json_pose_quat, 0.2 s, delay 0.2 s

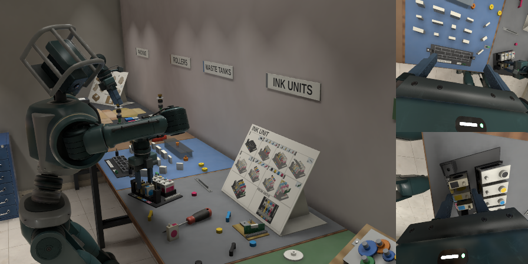R 305 -30 58, 0 0 -100, 94 34 0, 45. L 316 387 319, 33 -16 -93, -2 -99 16, 110. Base. Camera -112 -1585 703, 38 89 -27, 92 -40 -4
{"right": {"position": [0.305, -0.030, 0.058], "rotation": [0.000, -0.575, -0.818, 0.000], "gripper": 0.045}, "left": {"position": [0.316, 0.387, 0.319], "rotation": [0.080, 0.983, 0.001, 0.165], "gripper": 0.110}, "base": [0.000, 0.000, 0.000]}

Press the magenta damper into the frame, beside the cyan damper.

{"right": {"position": [0.303, -0.073, 0.089], "rotation": [0.001, -0.725, -0.688, 0.003]}}
